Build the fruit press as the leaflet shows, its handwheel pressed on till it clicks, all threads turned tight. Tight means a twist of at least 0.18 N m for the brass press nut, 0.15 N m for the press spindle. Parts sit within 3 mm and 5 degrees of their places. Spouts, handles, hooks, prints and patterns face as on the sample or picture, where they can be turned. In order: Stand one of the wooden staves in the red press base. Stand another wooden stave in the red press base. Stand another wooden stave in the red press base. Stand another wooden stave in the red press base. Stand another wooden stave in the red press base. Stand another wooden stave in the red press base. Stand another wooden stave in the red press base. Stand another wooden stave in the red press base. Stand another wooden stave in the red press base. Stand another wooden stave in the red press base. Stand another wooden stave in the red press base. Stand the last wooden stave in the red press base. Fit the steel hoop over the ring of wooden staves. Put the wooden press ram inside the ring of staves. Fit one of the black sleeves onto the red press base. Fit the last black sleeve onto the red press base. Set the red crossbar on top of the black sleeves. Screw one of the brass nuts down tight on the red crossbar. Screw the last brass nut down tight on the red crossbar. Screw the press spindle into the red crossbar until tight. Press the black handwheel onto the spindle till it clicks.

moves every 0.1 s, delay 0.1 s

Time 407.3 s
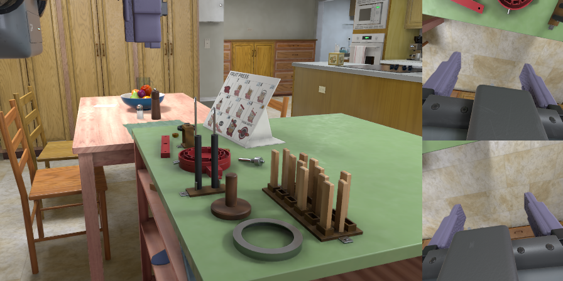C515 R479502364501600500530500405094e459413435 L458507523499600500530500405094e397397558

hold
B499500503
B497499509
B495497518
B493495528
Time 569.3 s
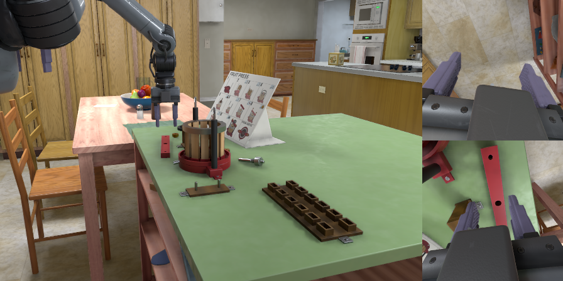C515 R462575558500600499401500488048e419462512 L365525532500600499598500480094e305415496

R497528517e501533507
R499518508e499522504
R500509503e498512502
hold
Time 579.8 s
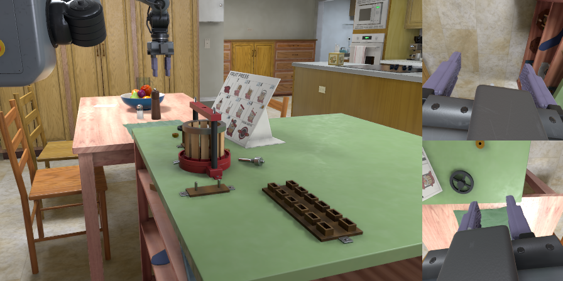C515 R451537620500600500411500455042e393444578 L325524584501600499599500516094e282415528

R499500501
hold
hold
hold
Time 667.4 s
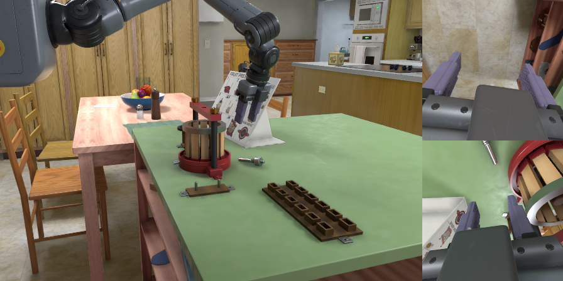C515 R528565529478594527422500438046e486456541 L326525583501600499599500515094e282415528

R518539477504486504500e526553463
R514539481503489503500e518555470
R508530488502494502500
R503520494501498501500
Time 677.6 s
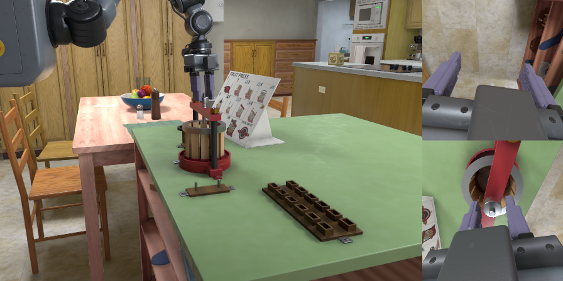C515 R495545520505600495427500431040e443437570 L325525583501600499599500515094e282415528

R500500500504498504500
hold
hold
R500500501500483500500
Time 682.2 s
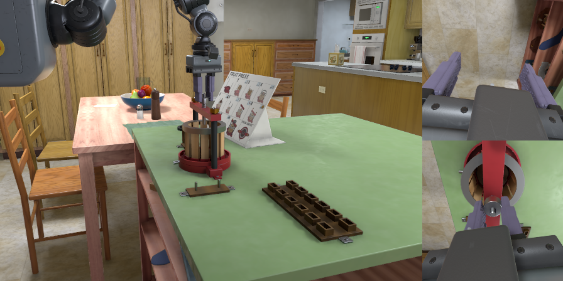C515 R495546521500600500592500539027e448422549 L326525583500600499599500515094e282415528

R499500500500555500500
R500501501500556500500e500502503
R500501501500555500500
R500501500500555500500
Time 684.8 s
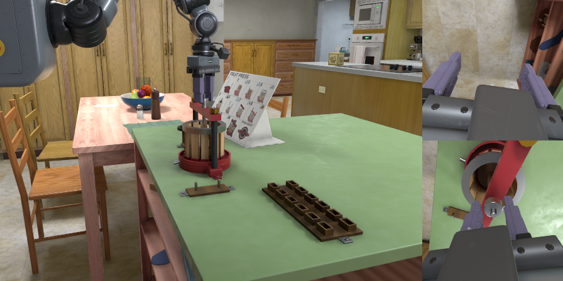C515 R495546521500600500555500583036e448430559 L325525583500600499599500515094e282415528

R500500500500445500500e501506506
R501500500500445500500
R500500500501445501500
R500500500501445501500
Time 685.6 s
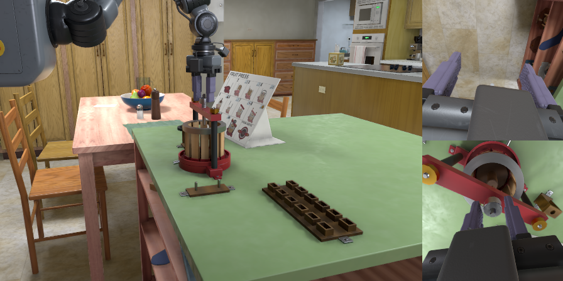C515 R495546521500600500412500547036e449436566 L325525583500600499599500515094e282415528

R499500500500445501500
R500500500500445501500e501506504
R501499499501445500500
R500499500501444500500
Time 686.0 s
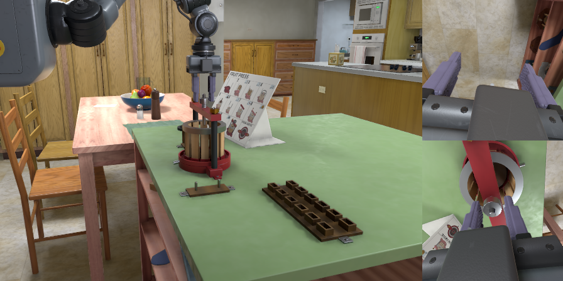C515 R495546521500600499406500466036e450440569 L325525583500600499599500515094e282415528

R499500500500444500500
R500501500500445501500
R500500500500445501500e502506504
R500500500500449500500
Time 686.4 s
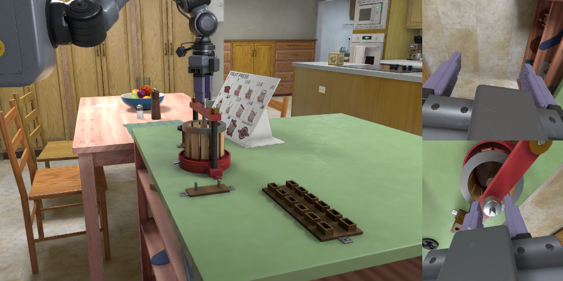C515 R495546521500600500462500407036e451444571 L325525583500600499599500515094e282415528

R500500500500468500500
hold
R500500500500498500500
R500500500500500500492
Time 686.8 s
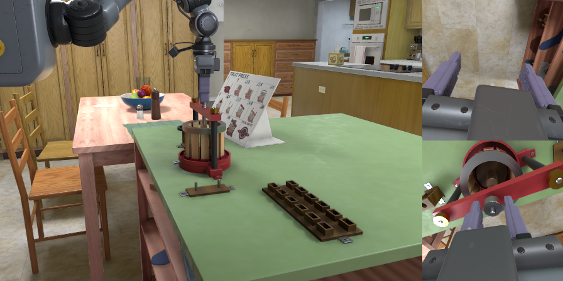C515 R495546521500600499511499401036e451446573 L325525583500600499599500515094e282415528

hold
hold
hold
R500500500500500500492
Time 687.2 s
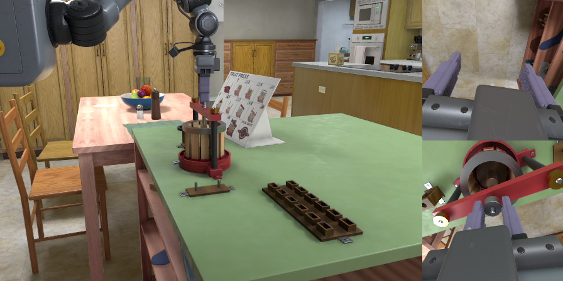C515 R495546521500600500511500401028e451446573 L325525583500600499599500515094e282415528

hold
R500500500500504500500
R500500500500523500500
R500500500500544500500
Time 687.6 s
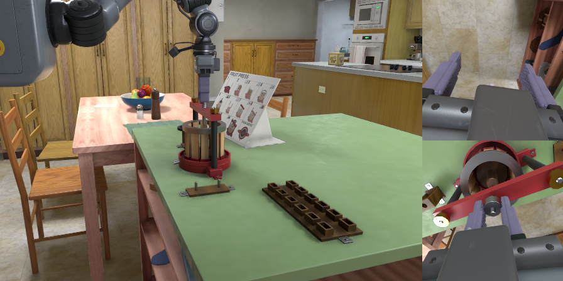C515 R495546521500600500509500400027e451446573 L325525583500600499599500515094e282415528

R500500500500554500500e499491494
R500500500500555499500
R500500500499555499500
R500500500499555500500e498491494
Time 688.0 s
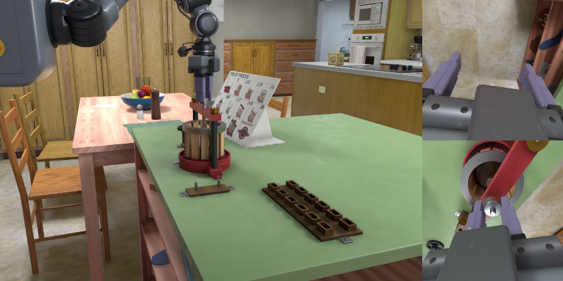C515 R495546521500600500439500420027e450443570 L325525583500600499599500515094e282415528

R500500499500555500500
R500500499500555500500
R500501499500555500500
R500501500499555500500e498491493
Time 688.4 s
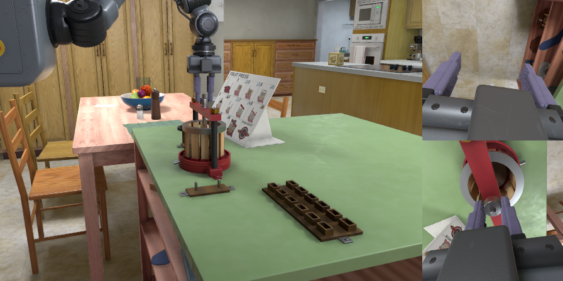C515 R495546521500600500400500491027e450439568 L325525583500600500599500515094e282415528

R499501500499556500500
R499501500500555499500
R499501499500555499500
R499501499499555500500
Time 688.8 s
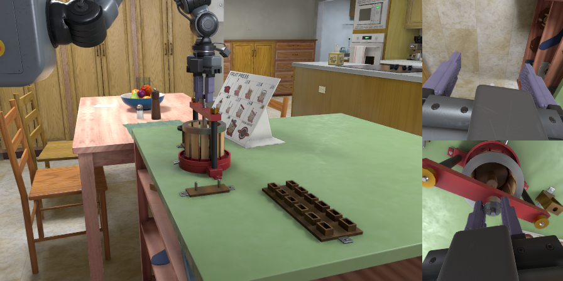C515 R495546521500600500427500568027e449435565 L326525583500600499599500515094e282415528

R499501500499555500500e499492492
R499501500499555500500
R499501500499556500500
R499501500499556500500
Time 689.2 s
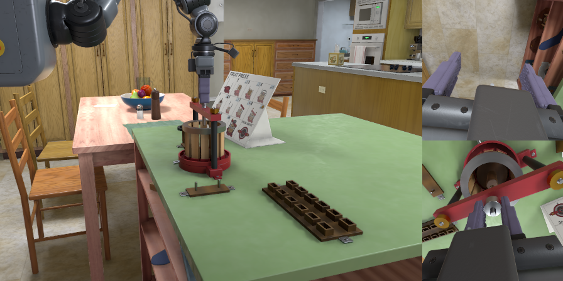C515 R495546521500600500501500600027e449432561 L326525583500600499599500515094e282415528

R499501500499555500500e499493491
R499501500499555500500
R499501500499555500500
R499501500500555500500
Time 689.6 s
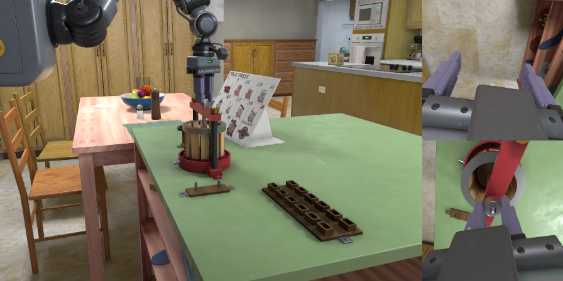C515 R495546521501600500575500566027e449429558 L326525583500600499599500515094e282415528

R499501500500555500500
R500501500500555500500e500492489
R500501500500556500500
R500501500500555500500
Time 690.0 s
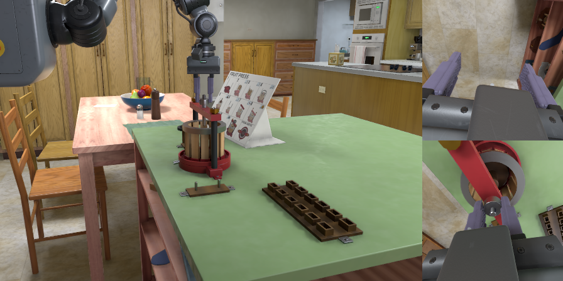C515 R495547521500600500599500489027e448426554 L326525583500600499599500515094e282415528

R500501500500555500500
R500501500500552500500e500493489
R500501500500533500500
hold
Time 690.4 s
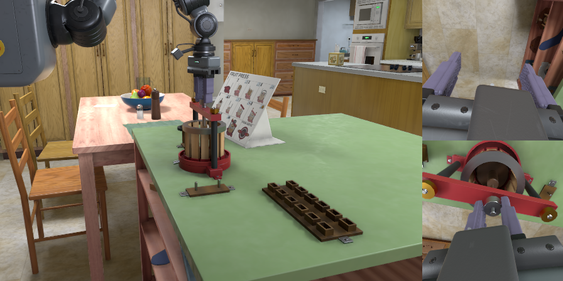C515 R495547521500600500560500420027e448423550 L325525583500600499599500515094e282415528

hold
hold
R500501500500500500510
R500501500500500500509
hold
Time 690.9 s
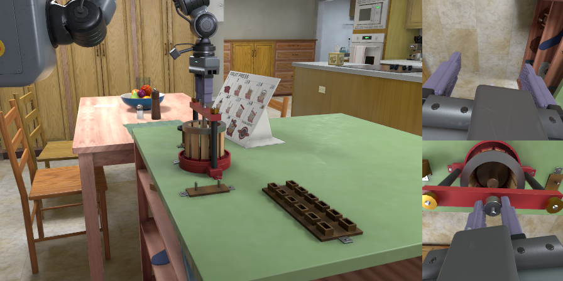C515 R495547521500600500551500414027e448423549 L326525583500600499599500515094e282415528

hold
R500500500500487500500
R500500500500465500500
R500500500500450500500
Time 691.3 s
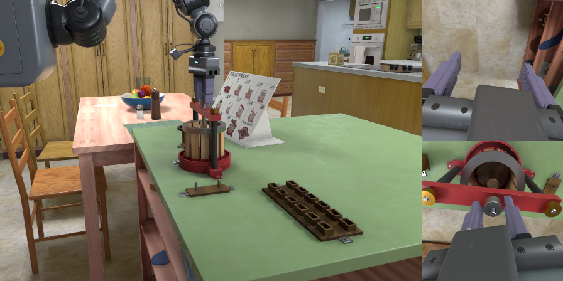C515 R495547521500600500563500423036e449423550 L325525583500600499599500515094e282415528

R500500500500445500500e500506509
R500500500500445500500
R500500500500445500500
R500500500500445500500
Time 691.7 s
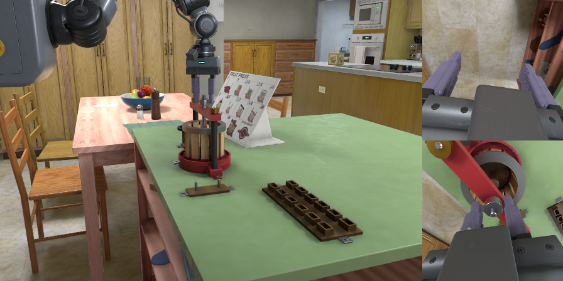C515 R495547521500600500600500493036e449426554 L325525583500600499599500515094e282415528

R500500500500445500500e501506507
R500500500500444501500
R500500500501444501500
R501500500501445500500
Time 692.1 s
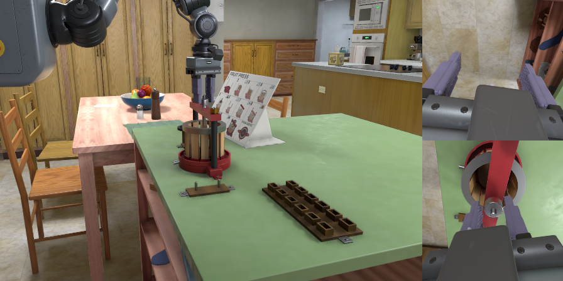C515 R495547521500600499571501570036e449429558 L325525583500600499599500515094e282415528

R501500500500445500500
R500500500500445500500e500506507
R499500500501445500500
R500500499501445500500
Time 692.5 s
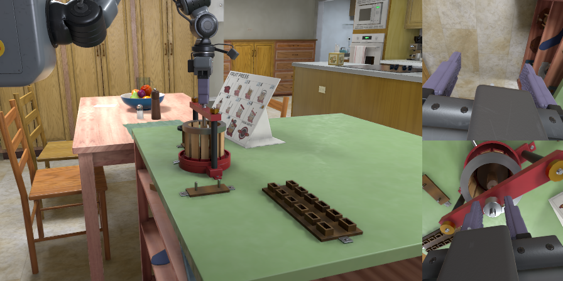C515 R495547521500600500496500600036e449432562 L325525583500600499599500515094e282415528

R500500500500445500500
R500500500500445500500e500507507
R500500500500444501500
R500500500500445501500
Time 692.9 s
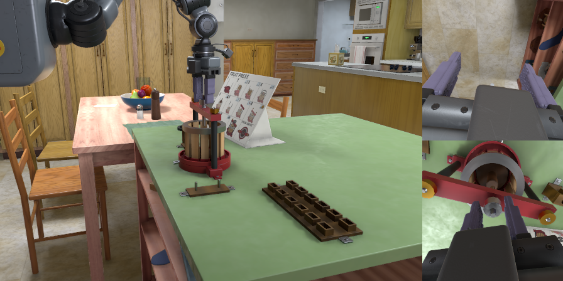C515 R495547521500600500423500564036e450436565 L325525583500600499599500515094e282415528

R500500500500445500500
R500500500501445500500e501505504
R500500500501445501500
R500500500501445501500
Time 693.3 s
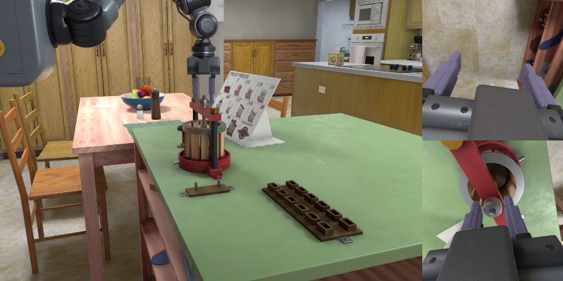C515 R495547521500600500401500486036e450439568 L325525583500600499599500515094e282415528

R500500500500445500500
R500500500500444500500e500507506
R500500500500444500500
R500500500501445500500
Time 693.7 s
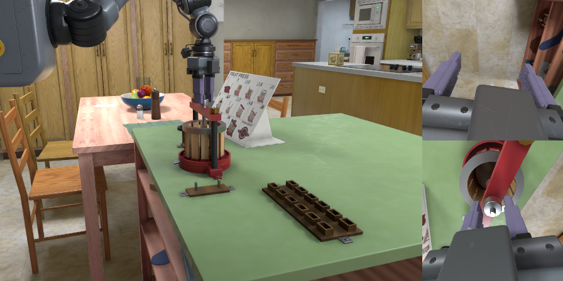C515 R495547521500600500444500417036e451443571 L325524583500600500599500515094e282415528

R500500500500445501500
R500500500500458500500
R499500500500480500500
R500500499500495500500
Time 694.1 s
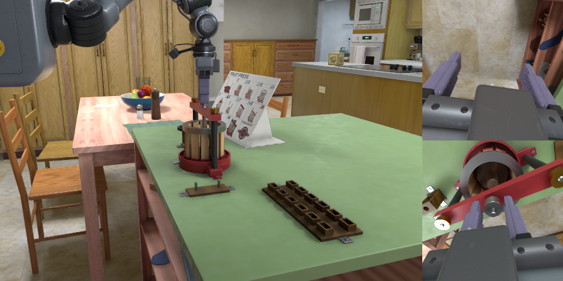C515 R495547521500600500509500400036e451446573 L325525583500600499599500515094e282415528

R500500500
R500500500500500500492
hold
hold
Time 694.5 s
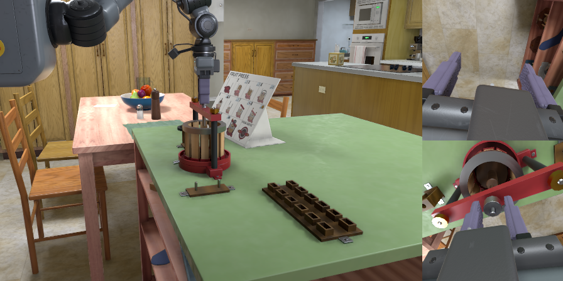C515 R495547521500600500511500401036e451447573 L325525583500600499599500515094e282415528

hold
R500500500500500500492
hold
hold
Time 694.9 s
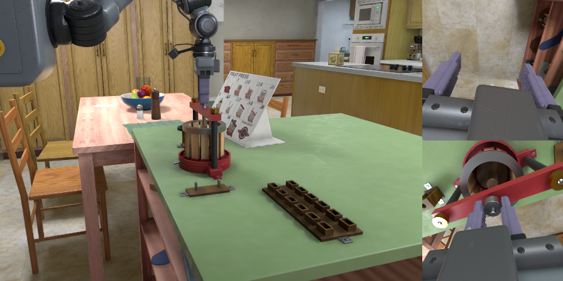C515 R495547521500600500511500401027e451447573 L325525583500600499599500515094e282415528

hold
R500500500500513500500e500495497
R500500500500535500500
R500500500500550500500
R500500500500554500500
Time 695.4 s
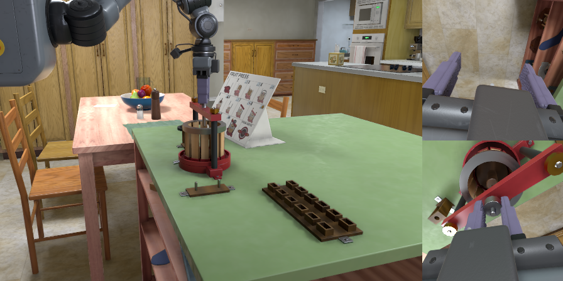C515 R495547521500600500477500403027e451445572 L325525583500600499599500515094e282415528

R500500500500555500500e499491493
R500500499499556500500
R500501499499556500500
R500501499499555500500e499491494
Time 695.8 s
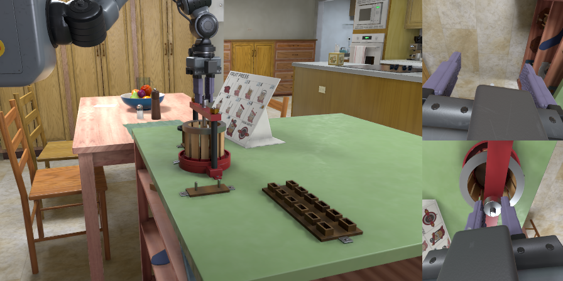C515 R495547521500600500412500452027e451442570 L325525583500600499599500515094e282415528

R500501499499555500500
R500501499499555500500
R500501499499555500500
R499501499499555500500
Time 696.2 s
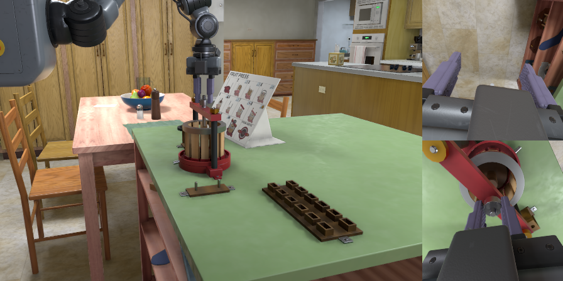C515 R495547521500600500405500532027e451438567 L326525583500600499599500515094e282415528

R499501499499555500500e498491492
R499501499499556500500
R499501499499556500500
R499501499499555500500
